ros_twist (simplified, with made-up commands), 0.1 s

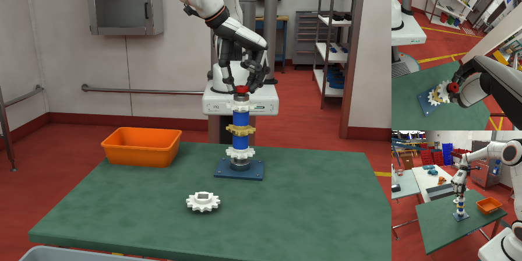R 561 43 261, 2 1 -100, -45 89 0, 33, tips 22 38 177, 35 94 178, 8 92 178, -14 61 79, -31 59 72. Base. Camera 1603 39 517, -93 -11 -35, -11 99 -2

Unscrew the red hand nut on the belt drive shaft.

twist: {linear: {x: 0.000, y: 0.000, z: 0.000}, angular: {x: 0.00, y: 0.00, z: 0.00}}
gripper: {position: 0.037}
thumb: {thumb_x: 0.000, thumb_y: 0.000, thumb_z: 0.000}
index: {index_x: 0.000, index_y: 0.017, index_z: 0.002}
middle: {middle_x: 0.000, middle_y: 0.013, middle_z: 0.000}
ring: {ring_x: 0.000, ring_y: 0.000, ring_z: 0.000}
little: {little_x: 0.000, little_y: 0.000, little_z: 0.000}
cmd_vel: {linear: {x: 0.000, y: 0.000}, angular: {z: 0.00}}
